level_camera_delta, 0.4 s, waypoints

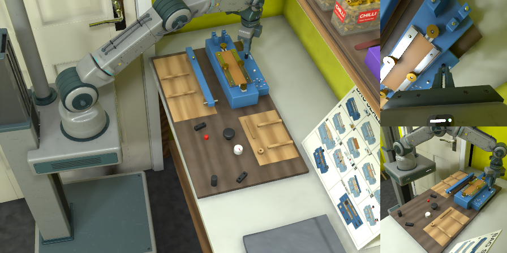R 211 1281 1485, 0 100 0, 43 0 90, 5. Camera 1383, 0 76 65, 100 0 0

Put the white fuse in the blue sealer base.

R500509500500500500495
